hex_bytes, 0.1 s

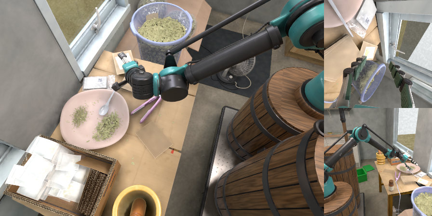R -130 680 559, -36 53 77, -29 -85 44, 70. Camera 1489, 4 89 46, 100 -5 0

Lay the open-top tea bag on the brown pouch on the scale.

done
